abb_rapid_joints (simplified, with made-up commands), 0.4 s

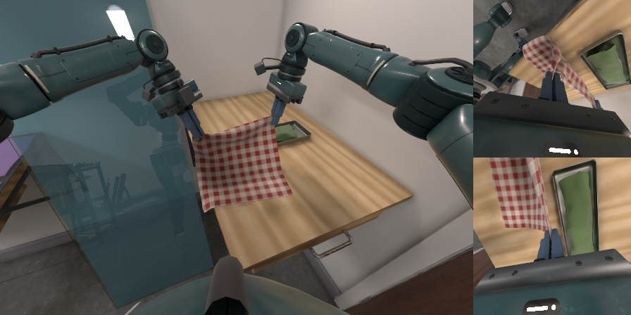R joints 97 18 -90 47 105 -95 -79, 603 -136 961, -7 19 -98, 94 33 -1, 2. L joints 99 27 -92 69 122 -88 96, 526 85 970, -21 -39 -90, 81 -58 7, 3. Torso joints 315. Base. Head -2 42. Camera 113 -3 1249, 74 -3 -67, -4 -100 0
T_ROB_R: MoveAbsJ [97.3,17.7,-89.6,46.8,105.0,-94.9,-78.8], v10, fine, tool0;
T_ROB_R: g_MoveTo 1.9;
T_ROB_L: MoveAbsJ [98.7,26.8,-92.5,68.5,122.2,-87.7,96.0], v10, fine, tool0;
T_ROB_L: g_MoveTo 3.5;
Set_torso [314.7];
Set_base [0.0,0.0,0.0];
Set_head [-2.1,41.9];

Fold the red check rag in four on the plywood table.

T_ROB_R: MoveAbsJ [96.7,7.8,-89.4,28.1,103.7,-96.5,-87.5], v200, fine, tool0;
T_ROB_R: g_MoveTo 3.0;
T_ROB_L: MoveAbsJ [98.0,24.0,-92.3,60.7,120.7,-89.4,91.3], v80, fine, tool0;
T_ROB_L: g_MoveTo 6.1;
